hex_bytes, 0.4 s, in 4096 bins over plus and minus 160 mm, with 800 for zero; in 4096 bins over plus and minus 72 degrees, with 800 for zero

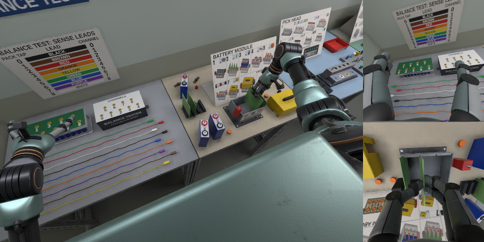R 387 636 543, -11 99 -5, -91 -12 -39, 0, tips 0 -6 144, 12 6 146, -12 6 146. L -446 452 262, -40 37 84, 91 25 32, 126, tips 0 75 145, 12 -74 147, -12 -74 147. Base. Camera 801, 0 86 51, 100 0 0

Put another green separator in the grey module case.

8097D3966800800800FFF8007F38018007F37F28007F17EF800800800800800800000800800800800800800800800800800800800
